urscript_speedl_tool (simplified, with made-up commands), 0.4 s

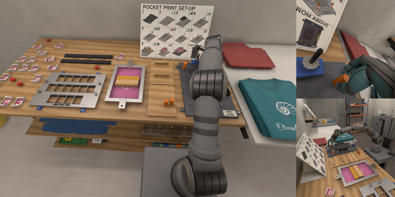R 368 492 600, 3 100 3, 80 -4 60, 24, tips 12 21 105, 18 57 106, 3 57 105. Base. Head 3 54. Camera 542, 0 81 58, 100 0 0

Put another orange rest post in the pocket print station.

speedl(in_tool([0.001, 0.001, -0.024, 0.00, 0.00, 0.00]), a=5)
rq_move(169)
set_thumb([0.002, 0.000, 0.000])
set_index([0.000, 0.000, 0.000])
set_middle([0.002, 0.002, 0.000])
set_base([0.000, 0.000, 0.000])
set_head([0.00, 0.00])
